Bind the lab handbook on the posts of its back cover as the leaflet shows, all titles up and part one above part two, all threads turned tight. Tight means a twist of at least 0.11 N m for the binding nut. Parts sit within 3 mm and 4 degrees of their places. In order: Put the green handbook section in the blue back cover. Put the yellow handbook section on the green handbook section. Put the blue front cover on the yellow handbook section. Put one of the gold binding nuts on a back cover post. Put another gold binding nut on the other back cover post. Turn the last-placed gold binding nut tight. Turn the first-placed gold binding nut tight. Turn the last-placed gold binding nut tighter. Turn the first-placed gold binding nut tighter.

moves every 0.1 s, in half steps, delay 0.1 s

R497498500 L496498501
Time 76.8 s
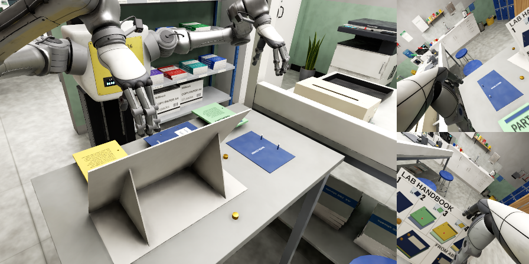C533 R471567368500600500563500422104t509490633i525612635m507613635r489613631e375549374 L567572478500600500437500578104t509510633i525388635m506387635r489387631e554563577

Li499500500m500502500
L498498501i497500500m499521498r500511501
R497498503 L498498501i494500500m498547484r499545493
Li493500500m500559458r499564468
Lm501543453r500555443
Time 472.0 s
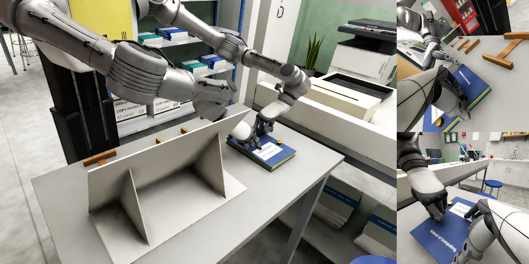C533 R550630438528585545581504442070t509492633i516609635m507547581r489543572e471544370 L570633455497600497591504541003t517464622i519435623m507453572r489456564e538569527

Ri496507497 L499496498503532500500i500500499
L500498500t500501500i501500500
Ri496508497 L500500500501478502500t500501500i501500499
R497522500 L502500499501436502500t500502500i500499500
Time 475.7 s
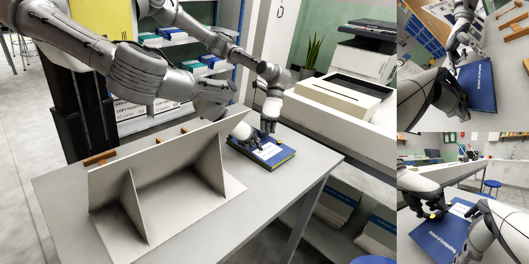C533 R550630438529585544580504440073t509490632i517611635m507547581r489543572e471544370 L571633455499600498549502587003t517464622i519435623m507453577r489456568e532571543

L497498497500620503500t501491497m500500497r500500497
R493522504 L499498498501614502500t500493498i501507497
L499498498503584503500t500498499i500503499m500500501r500500501
L500498500504550502500t500501500i499500500m500500502r500500502
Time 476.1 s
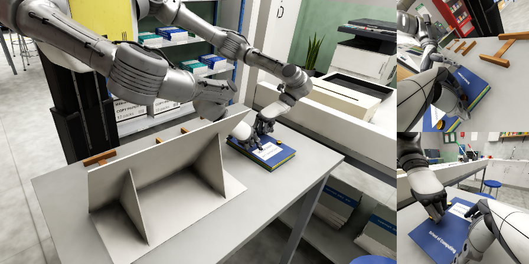C533 R550630438529585544580504440073t509490632i517611635m507547581r489543572e471544370 L570633454497600498595504530003t517463622i519434624m507453574r489456566e540566522

R493522504 L498498501503522500500
L498498501502500499500t500501500i500500499r500500501
L498500501502456499500t500501500i500500499
L501500502501412502500t499503500i500498499
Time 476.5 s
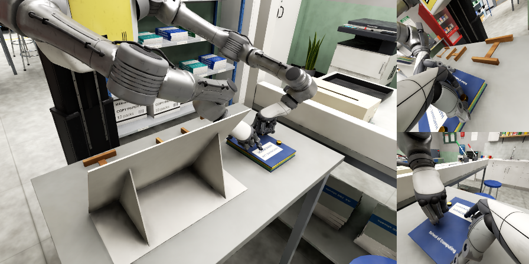C533 R550630438529585544580504440073t509490632i517611635m507547581r489543572e471544370 L570633454497600499597503525006t517465622i518433624m507453576r489456568e541566519

L500500503500386500500t499504500i500496500
L500498503497380500500
L498498504497382500500m500500501r500500501
Ri498487502 L498500501497382500500
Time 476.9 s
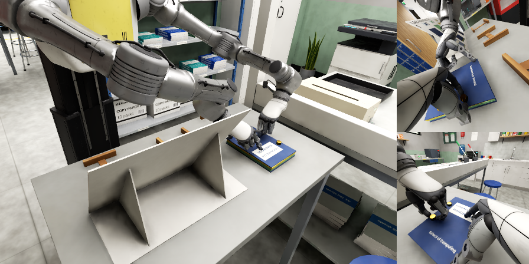C533 R550630438529585544580503441073t509490632i517611635m507547581r489543572e471544370 L571633455498600499541502591011t517469622i518429623m507453576r489456568e531571545

L497500500499382498500m500500503r500500502
L493498498497384497500t500499500i499501500m499500504r500500503e420572545
Ri497486503 L492498497495384497500t501496500i500504500
L496498498496386495500
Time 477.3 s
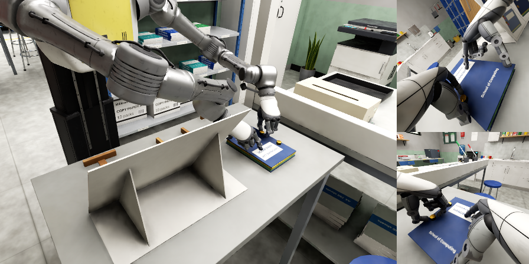C533 R550630438529585544580503440073t509490632i517611634m507547581r489543572e471544370 L570633455500600498461502592010t517468622i518430623m507453580r489456571e516584555

L499498498497414497500t501496500i501505500
L499498498499456496500t500501500i500505500
L500500497500524497500t500501500
L499502496502582499500i500505500e569418538
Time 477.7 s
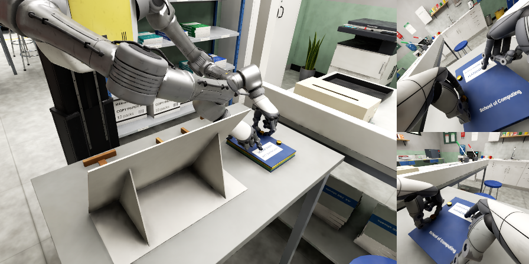C533 R550630438529585545580503441073t509490632i516611635m507547581r489543572e471544370 L570633455502600497435503576007t517467622i518435624m506453580r489456571e509593551

L502500499502612499500t500497499i500502499
L501500502500618500500t501493498i501505497m500500498r500500498e599386502
L503500503500618503500t501489497i501507496m500500496r500500497
L502498499500616503500t501490498i502508497r500500497
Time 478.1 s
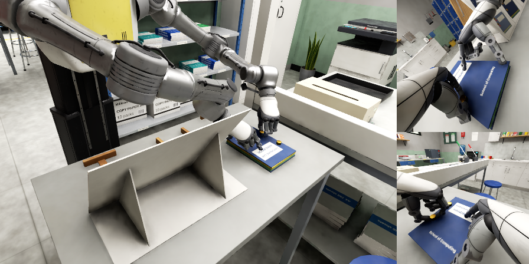C533 R550630438529585544581503441073t509490632i516611635m507547581r489543572e471544370 L571633455501600498510502599004t517465621i519436623m507453578r489456570e527572553

L500496497500618503500t500492498m500500497r500500497
L499498496498620504500t500493498m500500497r500500497
L497498497500620503500t500493498m500500497r500500497
Ri498487502 L496498498501614502500t500495498i500507497
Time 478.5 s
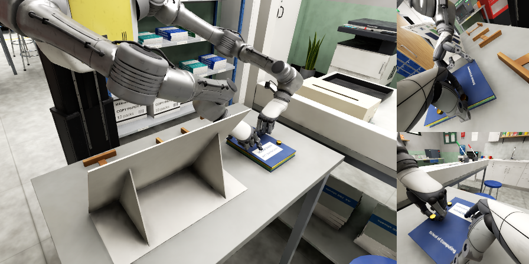C533 R550630438529585544581503441073t509490632i516611635m507547581r489543572e471544370 L571633454498600497580503559003t517463622i519435623m507453574r489456566e539566532

L497498500504584502500t500498499i500502499m500500501r500500501
L500498500504550502500t500501500i501500500m500500502r500500502
L500498500503524500500i501500500
Ri498487503 Lt500502500i501500500
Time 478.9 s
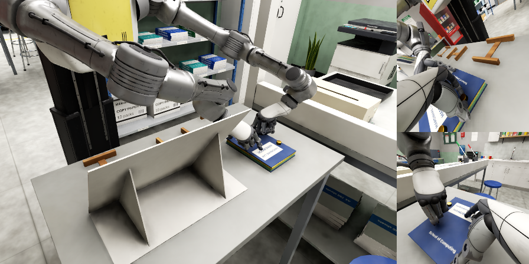C533 R550630438529585544580503441073t509490632i516611634m507547581r489543572e471544370 L570633454497600499598503521005t517464622i519433624m507453575r489456567e542564519

Li500500499
Lt500503500i500498499
Li499497499
hold
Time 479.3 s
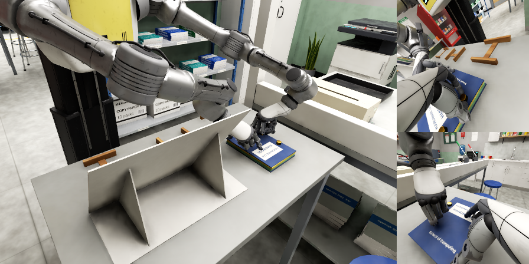C533 R550630438529585544580503441073t509490632i516611635m507547581r489543572e471544370 L570633455497600500598503521009t517467621i519431623m507453575r489456567e542564519

Lt500501500
Lt500502500m500500502r500500502
L497498500500478500500m500500504r500500503
L498500501500434500500t500502501r500500503
L500500503500400500500r500500502
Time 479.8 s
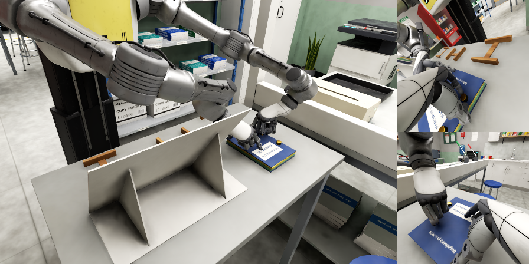C533 R550630438529585544580503441073t509490632i516611635m507547581r489543572e471544370 L570633454497600500597503525011t517468621i518429623m507453577r489456569e542564520

L500498506497384500500i499500501
L500498503497382500500m500500501
L500500503497380500500r500500501
L498500501497382500500
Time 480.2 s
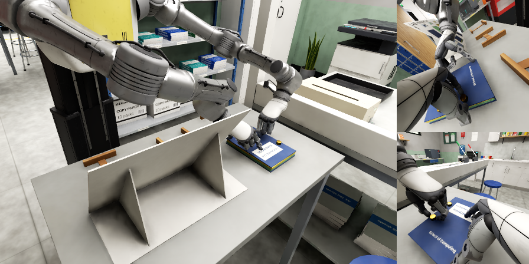C533 R550630438529585544580503441073t509490632i516611635m507547581r489543572e471544370 L571633455498600499553502585012t516470622i518429624m507454579r489456571e534568542

L496500501496384498500
L493500498496386498500t500497500i500503500
L492498497497386497500t501495500i501505500e407610498
L496498498497396497500t501495500i501506500
